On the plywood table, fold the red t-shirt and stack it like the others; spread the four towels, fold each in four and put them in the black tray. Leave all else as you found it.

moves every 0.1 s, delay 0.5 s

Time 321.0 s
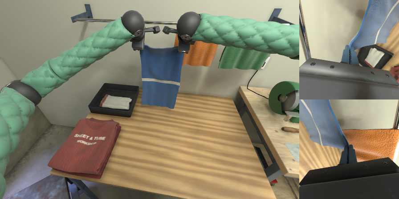C541 R542568428511564576510424564003e650539332 L492568435512564576491577436003e379583349 E500541

hold
hold
hold
hold
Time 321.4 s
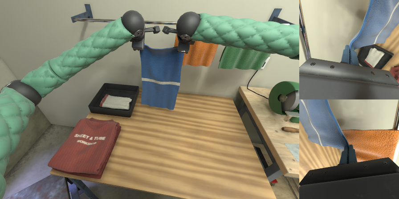C541 R542568427511564576510424564003e650539332 L492568435512564576491577436003e379583349 E500541

hold
hold
R499507491498500501500 L498507492498500500500
R498516484496500501500e500507501 L497516484496500501500
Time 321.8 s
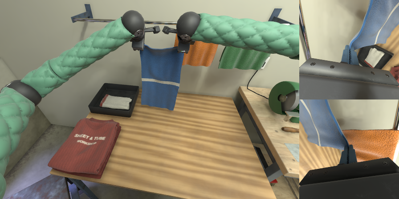C541 R542568428511564576510424564003e650539332 L492568435512564576491577436003e379583349 E500541

R497520480496499500500 L497520480495500501500
R496519479496500500500 L496519479495500501500
R496521477495500501500 L496520478495500501500
R496521476494500501500 L495521476494500501500e494509494
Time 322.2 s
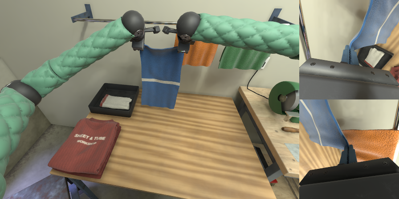C541 R542569426511565575510424565003e650540332 L492569434512565575491576436003e378583348 E500541

R495521474494500501500 L495520474494500501500
R495520473495500501500 L495520472494500500500
R495522470494500500500e500508501 L495522470494500500500
R495522470494500500500 L495522470495500501500
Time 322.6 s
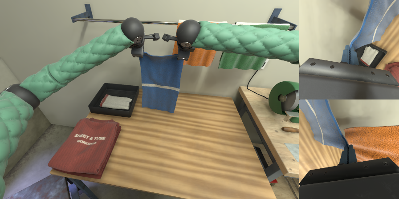C541 R541577419510569572511428568003e652543331 L490577427511570571490572431003e376588346 E500541

R494521471495500501500 L495522471495500501500
R494523470495500501500 L495524471494500501500
R495524471494500501500 L496524471494500501500
R495525471493500501500 L496525471494500501500
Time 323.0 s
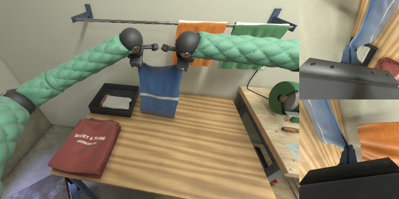C541 R540587408509575566511433574003e653546330 L489587415510575565489566425003e371592342 E500541

R495526472493500501500 L495525472493500501500
R495527471494500501500e497512502 L495527471493500501500
R496527472494500501500 L495527472494500501500
R495527471494500501500 L495528471494500501500
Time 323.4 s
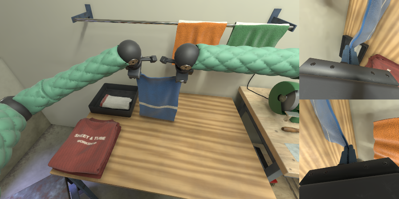C541 R537598396508580560512439579003e654551329 L487598403509580559488560421003e368597338 E500541

R495528471493500501500 L496528471494500501500
R495528471493500501500 L496528471493500501500
R496530470494500501500 L496529470493500501500
R495529470494500500500e497517502 L495529471494500501500
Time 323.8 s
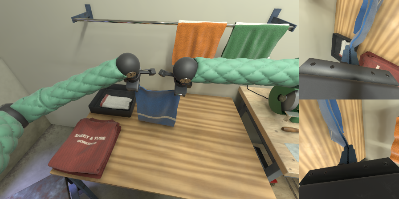C541 R536611383507585552513448584003e655556329 L485611390508586551487551415003e365603333 E500541

R495528471496500500500e497516502 L495529471496500501500
R495529471497500500500e495518502 L495530470
R495529471e496521501 L496530471498500500500
R495531470e495523501 L496530470
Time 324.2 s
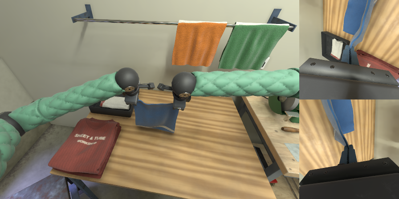C541 R534622372506589544514455588003e654563329 L483622379507590544487544411003e362609328 E500541

R495531470499500501500e495522500 L495531470498500500500
R496531470498500500500 L495531470
R496529471498500500500 L496528472499500500500
R496528472 L496528472
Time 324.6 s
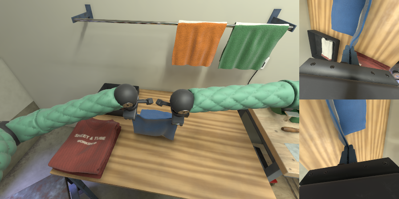C541 R532636360506592540514460591003e653571330 L482635367506592540486540409003e359616321 E500541

R496528472502500500500 L496529471501500500500
R495528471504500499500 L496528471504500499500
R496528471505500499500 L496527472506500499500
R496526473506500499500e488526500 L495526473506500499500
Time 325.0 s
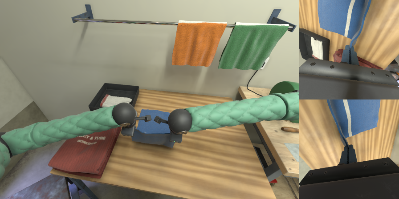C541 R530651346505592538514462591003e651581330 L480651354506593537486538408003e355622313 E500541

R496525474506500499500e487526500 L497525473506500499500
R496523476506500499500e487525499 L497523476506500499500e493508481
R497521478507500499500e488524499 L497521478507500499500
R498519479508500499500e487523498 L497519480507500499500
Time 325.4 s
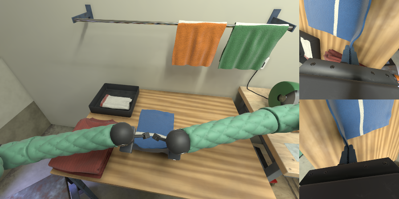C541 R528664334506590542514457589003e647593329 L478664342507590542487543411003e351628302 E500541

R498517481508500499500e487522498 L498517481508500499500
R498516482508500499500 L498516482508500499500
R498514485508500499500 L498513484508500499500
R498511487507500499500 L498511487508500499500
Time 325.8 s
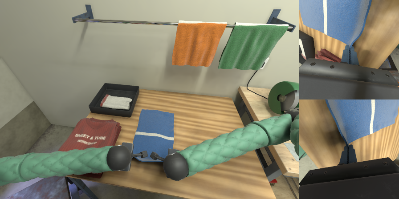C541 R527673325507586550513450585003e641605330 L477673333508587549488550414003e347633293 E500541

R499506492505500499500 L499507492
R500501496
L501499499
hold
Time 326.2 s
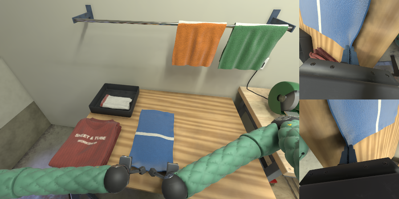C541 R526682317509579561512439578003e635615329 L475681325509580560489561421003e345636285 E500541

L501499499501500500500
R501499499
R502500499
R503500500
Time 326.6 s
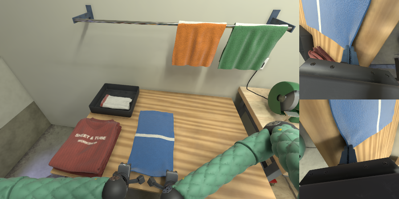C541 R526684315509576564512436576003e633618328 L475684323510577563489564424003e345637282 E500541

hold
hold
hold
R500502499 L501501499
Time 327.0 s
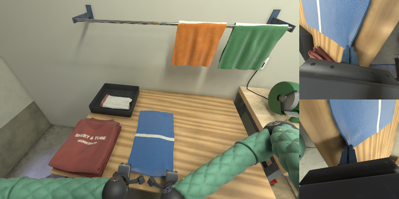C541 R526684315509576564512436576003e634618328 L475684323510577563489564424003e345637282 E500541

R499504498500500500510 L502504499500500500510
R499502499500500500506 L502503500500500500506
R500499500500500500511 L501499500501500500511
R501498501 L500497500
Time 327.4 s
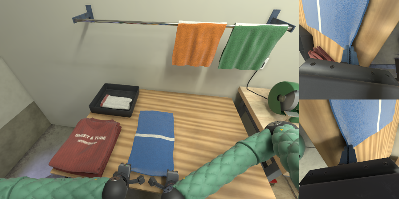C541 R526684316509576564512436576003e634618328 L475684323510577563489564424003e345637282 E500541

R500497499500500500505 L500497499500500500509
R499497494 L500497495
R499497488e495502502 L499497489500500500503
R499497486 L498497485
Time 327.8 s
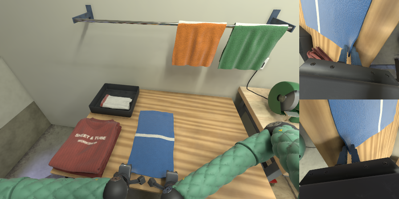C541 R526685316509577563512436576013e634618328 L476685323510577564489564424007e345638282 E500541

R499495486500499500505 L498496486500500500503
R499493491499499500500 L500493492499500501500
R500490498498500500503 L501489498497500501503
R501487502497500500500 L501486502497500501500
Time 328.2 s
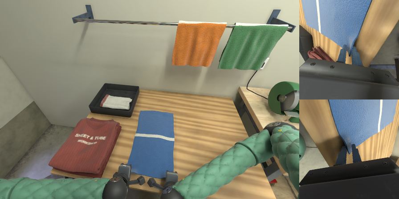C541 R525684313509577563512436576018e633619328 L475684320510577563489564424019e345638281 E500541

R501484504496500501504 L501485504496500501504
R502483509494500501500 L502483508494500501500e504492520
R502483515491501501503 L503481514492500501503
R503482520490500502500e519469503 L504481520490500501500
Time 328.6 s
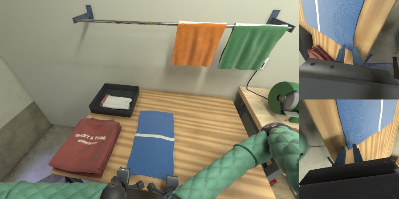C541 R525682310509578562511437577026e632620328 L475681318509578562488563423025e345638281 E500541

R505481526490500502503e522464503 L505481527490500502503
R505484530490500502500e522466500 L506485531490500502500
R505488532490500502504e520469498 L506489532490500502504
R505492533490500502500e518472497 L506492533489500501500
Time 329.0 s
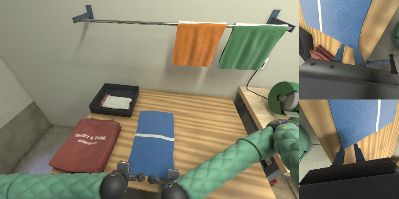C541 R525674316508585553512447584033e636613329 L475674323508584553488554417032e346635287 E500541

R506496534489500502503e516475496 L506495534489500501503
R507498536488500502500 L506497535489500502500
R506498537488500502503 L506498537488500502503
R506498537488500502500 L506498537488500502500
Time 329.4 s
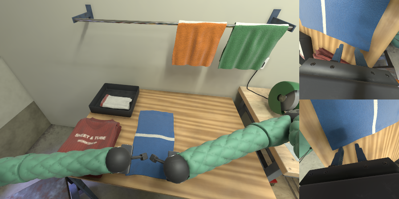C541 R527668329506592539513460591040e645599329 L478668336506592539486540409039e350631299 E500541

R506498538488500502500 L506498538488500502500
R505500535490500501500 L506500535489500501500
R505503534491500501505e497492506 L505503534491500501504
R505507531491500501500e494496507 L504507532492500502500
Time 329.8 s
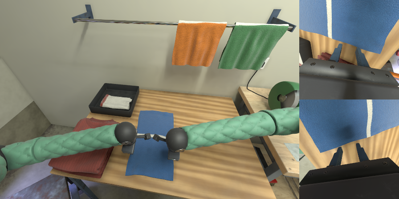C541 R530668345503598522514478596046e651590327 L480667353503598522485522404045e356628309 E500541

R504508529492500502500e492499507 L504508528492500501500
R502505517495500501500e494502505 L502505517495500501500
R500500505
hold
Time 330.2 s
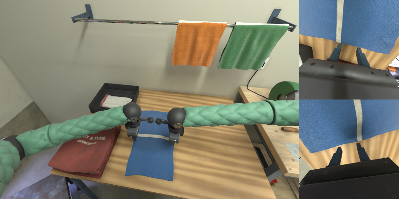C541 R532669358501600508515492599051e651585328 L482668366501600508485508401049e364626318 E500541

hold
hold
hold
R499500500 L500501500
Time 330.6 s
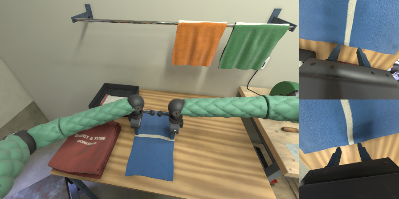C541 R533671366500600500515501599051e650584329 L483671374500600500485499401049e369626322 E500541

R498500500 L500501501
L500499500
L500498499
hold
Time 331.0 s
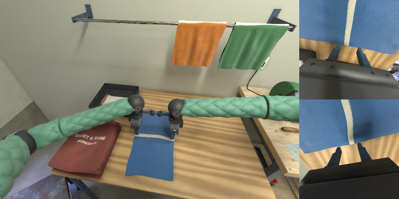C541 R533671367500600500515500599051e650584329 L483671374500600500485500401049e369626323 E500541

hold
R500508498500500500497 L499509498
R501518497500500500495 L498519497500499499496
R501523497 L497524496
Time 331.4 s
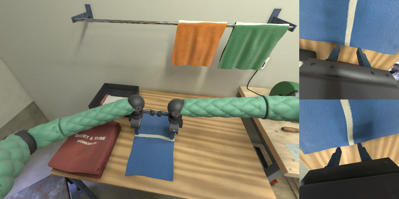C541 R533671367500600500515500599051e649585329 L484671374500600500485500401049e369626322 E500541

R501523498 L497523496500500500494
R500522497 L498523496
R501521497 L498521496
R501512498 L499512497
hold
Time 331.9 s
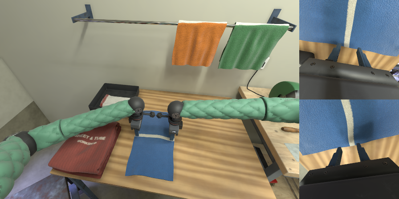C541 R533677366500600500515500599046e649588329 L483677374500600500486500401049e369629320 E500541

R499498499 L500499499
hold
hold
hold
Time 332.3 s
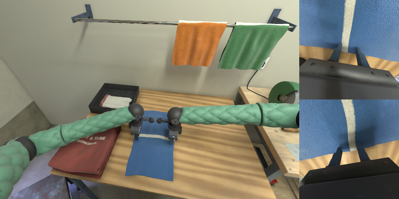C541 R534687365500600500515500599046e648593328 L482687372500600500485500401043e369631318 E500541

L500498499
hold
R499498499
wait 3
R500499499
R500500499 L500500499
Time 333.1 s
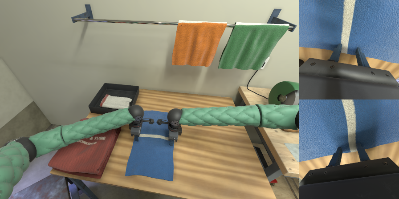C541 R534687365500600500515500599046e648593328 L483687372500600500485500401043e369631318 E500541

R500501499 L500501499
R500502499 L499502498
R499502499500500500497 L499502498
R499502499
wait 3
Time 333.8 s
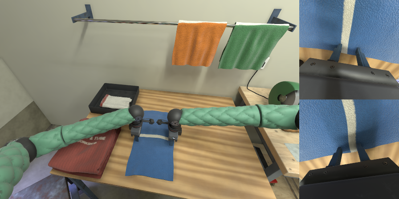C541 R534687365500600500515500599046e648593328 L483688372500600500485500401043e369632318 E500541

hold
R500501499500500500492 L500501499500499499490
L500501499500499499490
L500501499500500500490
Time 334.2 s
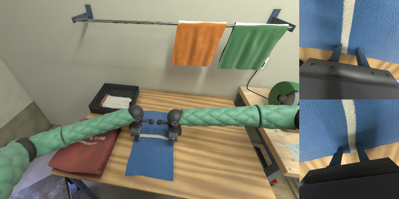C541 R534688366500600500515500599043e648593328 L483688373500600500485500401043e369632318 E500541

R500502499500500500503
L499501499500500500504
R500501499
R500501499500500500494 L500502499500500500497
L500501499
